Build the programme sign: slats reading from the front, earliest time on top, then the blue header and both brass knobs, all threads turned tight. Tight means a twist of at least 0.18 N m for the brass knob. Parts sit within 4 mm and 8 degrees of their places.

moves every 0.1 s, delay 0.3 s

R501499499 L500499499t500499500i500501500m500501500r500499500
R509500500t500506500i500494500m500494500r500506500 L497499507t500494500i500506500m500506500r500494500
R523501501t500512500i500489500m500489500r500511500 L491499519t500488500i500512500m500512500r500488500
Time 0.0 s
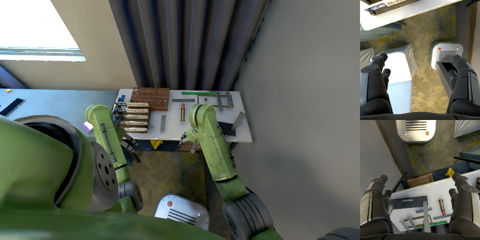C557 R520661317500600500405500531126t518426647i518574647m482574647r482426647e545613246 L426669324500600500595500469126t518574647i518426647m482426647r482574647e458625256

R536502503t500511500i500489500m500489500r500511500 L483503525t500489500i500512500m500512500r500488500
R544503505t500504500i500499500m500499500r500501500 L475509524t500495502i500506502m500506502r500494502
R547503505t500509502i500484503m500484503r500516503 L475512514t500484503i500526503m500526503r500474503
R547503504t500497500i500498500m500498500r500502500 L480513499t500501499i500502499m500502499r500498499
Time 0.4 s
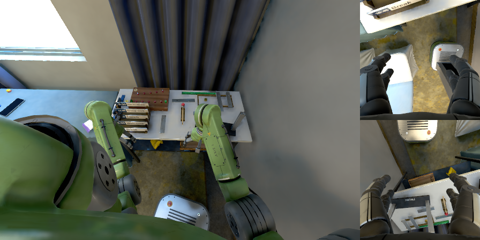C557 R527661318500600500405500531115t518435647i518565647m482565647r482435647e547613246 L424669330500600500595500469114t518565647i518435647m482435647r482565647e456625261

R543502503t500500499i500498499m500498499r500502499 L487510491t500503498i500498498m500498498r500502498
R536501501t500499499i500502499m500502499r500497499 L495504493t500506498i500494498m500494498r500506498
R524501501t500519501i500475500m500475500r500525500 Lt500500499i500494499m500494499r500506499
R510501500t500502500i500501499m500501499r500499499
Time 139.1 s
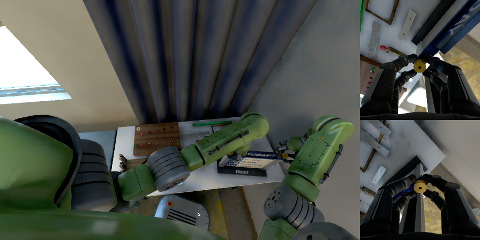C557 R624662305500600500580500440009t518486646i518511645m482512646r482488646e572606248 L561662309500600500563500423009t519513646i518488646m482487646r482512646e492600274

Rt500504500i500495500m500495500r500505500 L498500500t500495500i500505500m500505500r500495500
Rt500504500m500495500r500505500 Li500503499m500503499r500498499
Rt500502500i500497499m500497499r500503499 Lt500495498i500508497m500507497r500493497
Rt500505498i500491496m500491496r500509496 Lt500493497i500511495m500510496r500490495
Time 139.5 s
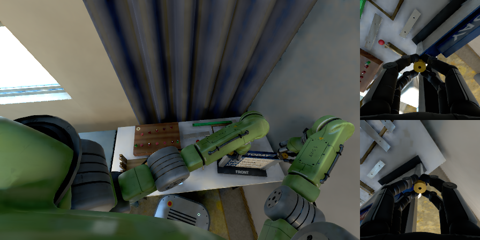C557 R624662305500600500583500445002t518490646i518508647m482509647r482491647e572606248 L561662309500600500568500426002t519509647i518491647m482491647r482508647e492600274

Rt500505498 Lt500494497i500509496m500507497r500491496
R498499500 Lr500492497
Rt500508497i500488495m500488495r500512495 Lt500494497i500509496m500508496r500491496
Lt500493497i500511495m500510496r500489496
Rt500508496i500486494m500489495r500511495 Li500512495r500488495
Rt500509495i500485492m500488494r500512494 Lt499494497i500510495m500511495
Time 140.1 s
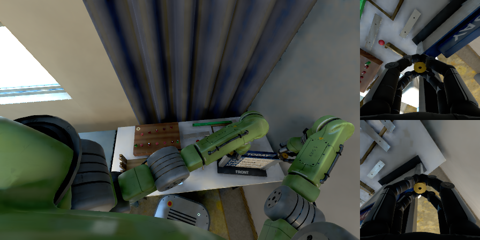C557 R624662305500600500583500444000t518493647i518505647m482506647r482494647e571606248 L561662309500600500568500426000t519506646i518494647m482494646r482506646e492600274

R499498500500512499500t500510495i500483492m500487493r500513493 L499499499500512500500t499493497i500512494m500512494r500488494
R499498500500534499500 L499499499500534500500t499494497i500510495m500510495r500489495
R499498500500549500500i500484492 L498499499500549499500t500495498i500509496m500508497r500491496
R499498500501554500500 L498499499500554499500i500510495m500509496r500490495
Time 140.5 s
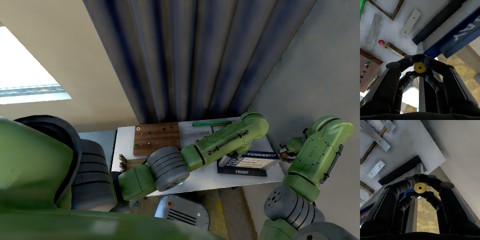C557 R623662305500600500583500444000t518494646i518505647m482503646r482497646e571606248 L561662309500600500568500426000t519503645i518497646m482496645r482503646e492600274

R499498500501555500500e501505501 L498499499500555500500t500494497i500511494m500510495r500489494e501511500
R499498500500555500500 L499499499501555500500t499492496i500513493m500512494r500487493
R498498500500555500500 L499499499500554500500i500514493m500513494r500486493
R498498501500555500500 L498499499500554500500
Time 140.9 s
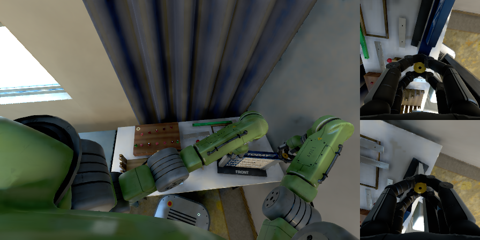C557 R623662305500600500535500406000t518496645i518502646m482504646r482498645e571609248 L561662309500600500511500401000t519503646i518497646m482496646r482503646e492603274

R499498500500555500500 L498499499500554500500
R498498500500555500500 L499499499500554500500
R498498500500555500500 L499499499500555500500m500513493
R498498500500555500500 L498499499500555500500t500492496
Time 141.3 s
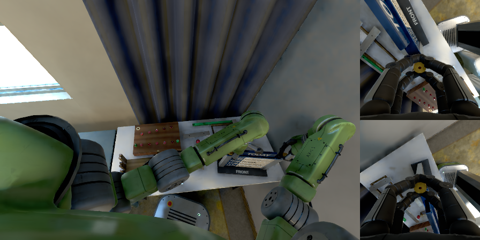C557 R624661305500600500455500411000t519496646i518502646m482505646r482498645e572611249 L561661309500600500435500424000t519503645i518496646m482496646r482503646e492606274

R498498500500555500500 L498499499500555500500i500514493
R498498500500554500500 L498499499500554500500
R498498500500554500500 L499499499500554500500
R498498500500554500500 L499499499500554500500
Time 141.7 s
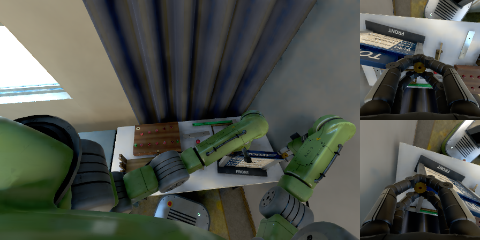C557 R624661305500600500404500472000t519496646i518502646m482505646r482498645e572615249 L561661309500600500400500496000t519503645i518496646m482497646r482503646e492609274

R499498500500554500500 L498499498500554500500
R499498500500555500500 L498499499501555500500
R499498500500555499500 L498499499501555500500
R499498500500554499500e501499501 L498499499500554500500
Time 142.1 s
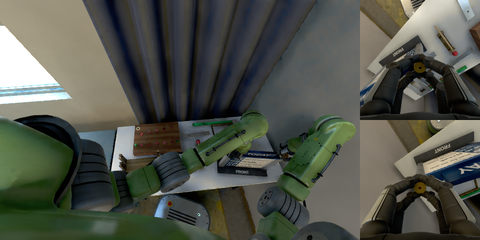C557 R623661305500600500414500550000t519495646i518501646m482505646r482498645e573619250 L561661309500600500428500569000t519503645i518496646m482497645r482504647e493612275

R499498500500554500500 L498499499500554500500
R498498500501554500500e501499501 L498499499500554500500
R498498499501555500500e501499500 L498499499500554500500
R498498499500555500500 L498499499500555500500
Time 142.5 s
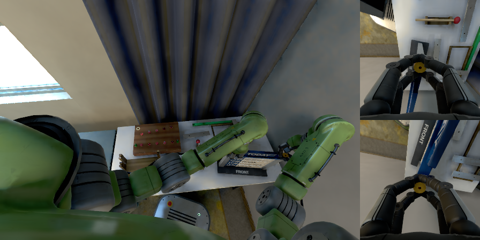C557 R623662305500600500478500598000t519494646i518501645m482505646r482498645e573622251 L561661309500600500502500600000t519503645i518496646m482497645r482504647e493615275

R498498499500554500500e501499501 L498499499500555500500
R498498500500554500500 L499499499500554500500
R498498500500554500500t500509496i500490495m500487494r500510495e501502502 L499499499501554500500t499494497i500512494m500510495r500487493e503502501
R498498500501554500500t500501498i500500498m500496497r500501498 L499499499500554500500t499501499i500503497m500501498r500496496
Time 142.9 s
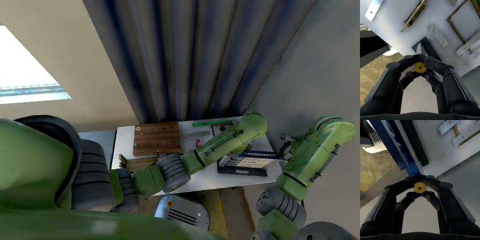C557 R623661305500600500556500583000t519494646i518501645m482505646r482498645e573622251 L561661309500600500574500567000t519503645i518496646m482497645r482505647e494618275

R498498500501542500500t500493500i500511501m500507500r500490501 L498499499500542500500t499510501i500492500m500491501r500508500
R498498500500521500500t500490500i500515501m500511500r500486501 L499498499500521499500t500513501i500488500m500487501r500512500
Rt500489501i500516502m500512501r500484502 Lt500513501i500486501m500486502r500513501
Rt500495500r500487502 L498499499t500507501i500489501
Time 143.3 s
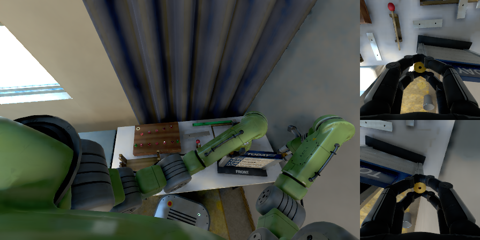C557 R624661305500600500599500517000t519494646i518501645m482505647r482498645e574623251 L561661309499600500600501493000t519503645i518496646m482497645r482504646e495620276

Rt500499500i500503500m500503500r500494501 Lt500502501i500496501m500497501r500503501
Rr500500501 Lt500499500i500500501
Ri500499500m500499500 Li500502500m500501500r500499500
R500500499r500503500
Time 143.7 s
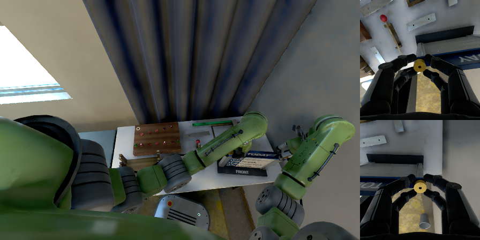C557 R623661305500600500600500498017t519483646i518516646m482516647r482483646e574624251 L561661309500600500597500474017t519517646i518484646m482484646r482516646e495621276

hold
hold
hold
R498498499500478499500 L498499499500477500500e501503501
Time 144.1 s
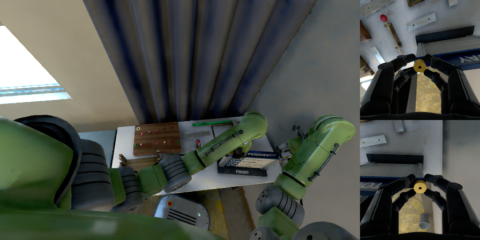C557 R624661305500600500600500498017t519484646i518517646m482516647r482483647e574624251 L561661309500600500597500475017t519516646i518483647m482484647r482516647e495621275

R499499499500455499500 L498499499500454500500
R499499499500445500500 L499499499500446500500
R499499499500445500500 L499500499500445500500
R499499499500445500500 L499499500500445500500
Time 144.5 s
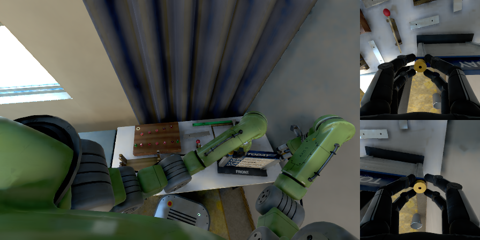C557 R624661305500600500598500521016t519484646i518516646m482516647r482484647e574624251 L561661309500600500600500498016t519516646i518484647m482484647r482516647e495621276

R498499499500445500500e499489498 L498499500500446500500e500495501
R499499499500445500500 L498500499500445500500
R499499499500445500500 L499500499500445499500
R498499499500445500500 L499500499500445500500
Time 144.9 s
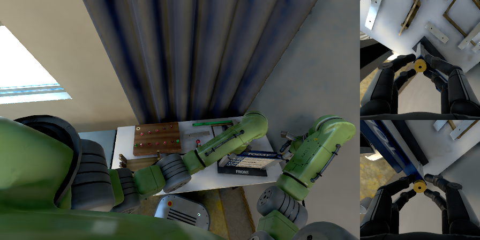C557 R624661305500600500551500586016t519484646i518516646m482516647r482484647e574621250 L561661309500600500570500571016t519516646i518484647m482484647r482516646e495618275

R498499499500446499500 L499498500500445500500
R499499500500446499500 L498499499500445500500
R499499500500445500500 L498499499500445499500
R499498499500445500500 L499499499500446500500
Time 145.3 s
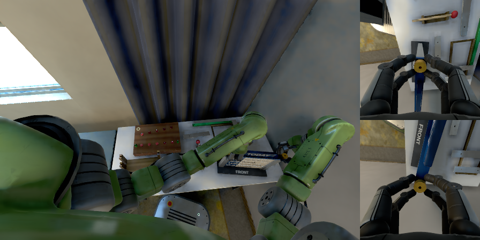C557 R624662305500600500472500596016t519484646i518516646m482516647r482484647e573617250 L561662309500600500495500600016t519516646i518484647m482484647r482516646e494617275

R499499499500445500500 L499499500500446500500
R498500499500445500500e500497501 L499500500500445500500e499495500
R498499499500445499500 L499500499500445499500
R499499500500446499500 L499499500500446500500
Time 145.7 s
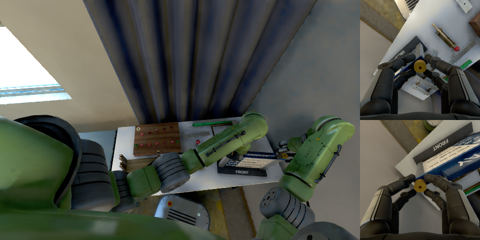C557 R624662305500600500411500545016t519484646i518516646m482516647r482484647e572614249 L561662309500600500424500565016t519516646i518484647m482484647r482516646e493613275

R499499500500445500500 L498499499500445500500
R498499499500445500500 L498499499500445500500
R498499498500445500500 L499499499500445500500
R499499499500445500500 L499499500500445499500
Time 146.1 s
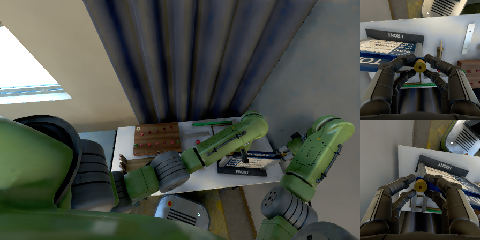C557 R624662305500600500406500465016t519484646i518516646m482516647r482484647e572612249 L561662309500600500401500488016t519516646i518484647m482484646r482516646e493609274

R499499500500445499500e501496501 L499499500500445499500e499495500
R499499500501445499500 L498500499500445500500
R498499499500445500500 L498500499500445500500
R499498498500445500500e501498500 L499499499500445500500
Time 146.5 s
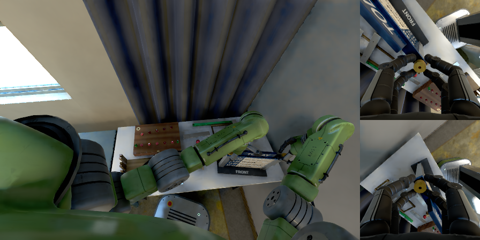C557 R624662305500600500463500407016t519484646i518516646m482515647r482484647e572608249 L561662309500600500441500419016t519516646i518484646m482484646r482516646e492605274

R499499499500445500500t500502500i500498500m500497500r500503500 L499499499500446500500t500498500i500502500m500503500r500498500
R499499500500445500500t500501500i500497499m500497499r500504499e501500501 L499499499500445500500i500503499m500503499r500497499
R498499499500449500500t500504499i500493498m500493498r500508498 L498499499500449500500t500496499i500507498m500507498r500493498
R499499499500471500500t500503500i500496500m500496500r500504500e500502500 L499499500501471500500t500497500i500504500m500504500r500496500
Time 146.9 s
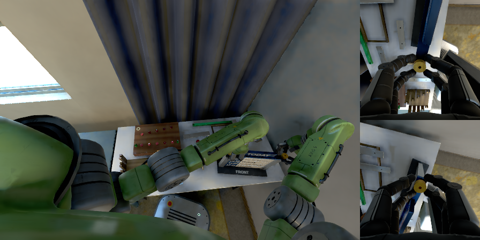C557 R624662305500600500543500410016t519484646i518516646m482515647r482484647e572607248 L561662309500600500519500402016t519516646i518484646m482484646r482516646e492602274

R499499499500494500500t500504501m500497501r500504501 L498500499501494500500t500496501i500503501m500503501r500497501
Rt500503501i500498501m500498501r500503501 Lt500497501i500502501m500502501r500498501
Rt500504500i500497500m500496500r500505500 L499499499500502499500t500496500i500504500m500504500r500496500
Rt500505500i500496501m500495500r500505500 Lt500495500i500505500m500505500r500495500
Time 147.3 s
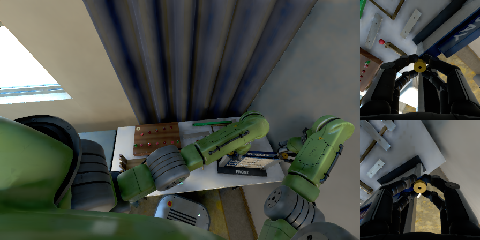C557 R624662305500600500584500446007t519488646i518511646m482510646r482490646e572606248 L561661309499600500569501427007t519512646i518489646m482490646r482511646e492598274

Rt500505500i500496501m500495500 Lt500495500i500505500m500505500
R499499499500504500500t500504500i500496500 L499499499500503500500t500499500i500502500m500501500r500499500
R499499499500521500500t500503499i500495498m500494498r500507497 L499499499500521500500t500495498i500508497m500507497r500493497
R499499500500539500500t500505498i500492497m500492497r500509496 L499500499500539500500i500507497
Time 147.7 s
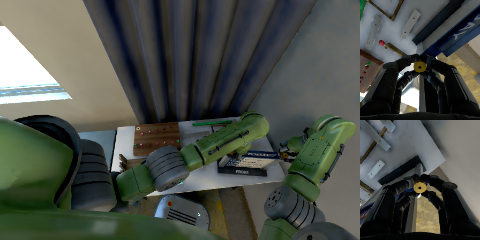C557 R624661305500600500584500445000t519493647i518508647m482507647r482493647e572606248 L561661309500600500567500426000t519507647i518492647m482493647r482507647e492598274

R498500500500548500500m500491496r500509496 L498500500500548500500
R498499500500550499500t500506498i500492497m500490496r500510496 L498499500500550500500m500506498r500494498
R499499500500550499500t500506497i500492496m500489495r500511495 L499499499500550500500t500496498i500508497r500493497
R499499499500550500500t500507497i500491496 L499499499500549500500t500495498m500507497r500492497
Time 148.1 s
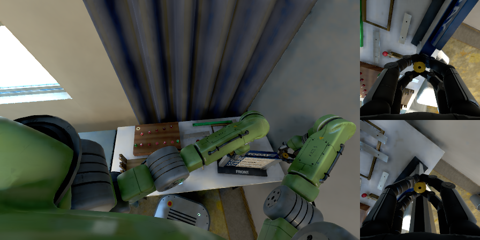C557 R624661305500600500556500417000t519494647i518506647m482507647r482494647e572608249 L561661309500600500534500406000t519505647i518493647m482494646r482506646e492599274

R499499499500549500500 L499499499500549500500i500509496m500508497
R499499499500549500500 L499499499500550500500t500494498i500510496m500509496r500491496
R499499499500550500500 L499499499500550500500
R499499499500550500500 L498500499500550500500
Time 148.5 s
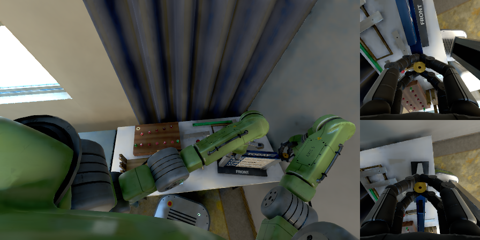C557 R624661305500600500485500401000t519494647i518506647m482507647r482495647e572611249 L561661309500600500461500408000t519505646i518493647m482494647r482506647e492602274

R499499500500550499500 L499499499500549500500m500509496r500490496
R499499500500550499500 L499499499500550500500
R499499499501549500500 L499499499501550500500
R499499499501549500500 L499499499501549500500
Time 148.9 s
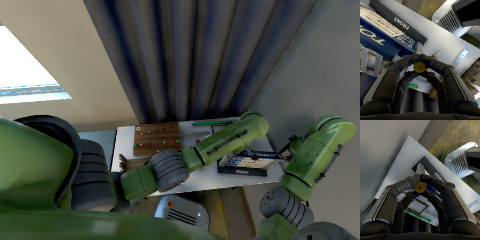C557 R624661305500600500422500438000t519494647i518506647m482507647r482495647e573615249 L561661309500600500409500459000t519505647i518493647m482494647r482506647e492605274

R499499500500550500500 L499500499500550500500
R499499500500550500500 L499499499500550500500
R499499499500550500500 L499499499500550500500
R498499499500546500500 L499499499500546500500
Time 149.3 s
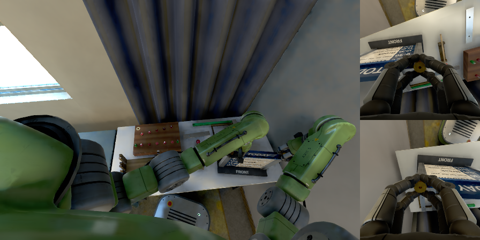C557 R624661305501600500400500507000t519494647i518506647m482507647r482495647e573619250 L561661309500600500405500531000t519505647i518493647m482495647r482506647e493608274

R499499500500528500500 L498499499500528500500
R499499500500510500500 L498499499500510500500
Li500509496r500491496
Li500510496r500490496
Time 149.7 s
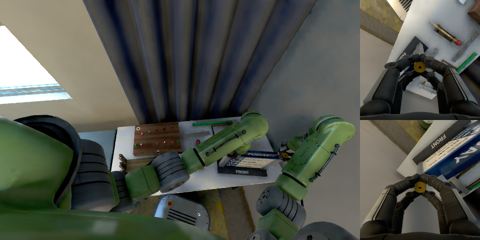C557 R624661305501600500428501569000t519494647i518506647m482507647r482495647e574622251 L561661309500600500447500584000t519505647i518493647m482495647r482507647e493611274

R499499499500503500500 L499500499500503500500
R499499499500521500500e500496500 L499500499500521500500
R499499500501541500500t499505497i500492496m500490496r500510496e500496500 L498499499500541500500i500509496r500491496
R499499500501550500500t499505498i500494497m500491497r500508497 L498499499500551500500t500496498i500508497m500507497r500492497
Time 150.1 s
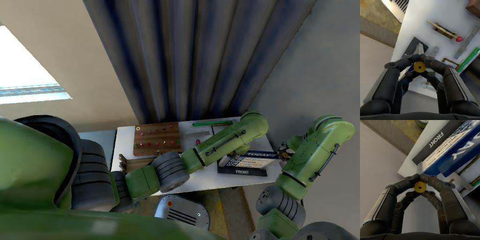C557 R624661305500600500431500572000t519494647i518506647m482507647r482495647e574623251 L561661309500600500451500587000t519505647i518493647m482495647r482507647e493611275

R499499499500549500500i500493497m500491496r500509496e501500501 L499499499501549500500t500495497i500509496m500508497r500491496
R499499499500531500500t500507497i500492496m500489495r500510495 L499499499501531500500t500494497i500510496m500509496r500490496
Rm500487494r500510495 L498499499500511500500
R499500498500502500500 Lt500495498i500509496m500508497r500491496
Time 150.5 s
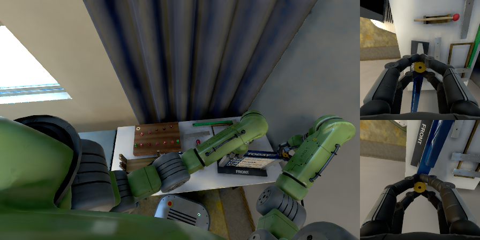C557 R624661305500600500483500599000t519493647i518506646m482508648r482495647e574622251 L561661309500600500508500600000t519505647i518493647m482495647r482507647e493613275

Li500508497m500507497r500492497
R499499499500504500500r500509496 L498500499500503500500
R499499499500522500500e501499501 L498500499500522500500t499495498
R499499499500541500500i500493497m500489495r500507496e500498501 L498499499500541500500
